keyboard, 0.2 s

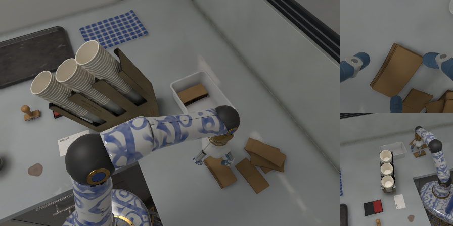R 125 752 277, 0 100 -1, 87 0 49, 76, tips 0 -46 146, 39 23 147, -40 23 147. Base. Camera 831, -2 86 52, 100 3 0

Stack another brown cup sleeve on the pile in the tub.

> d23 f19 s7 z8 thumb 0 -2 0 index 2 1 0 middle -2 1 0
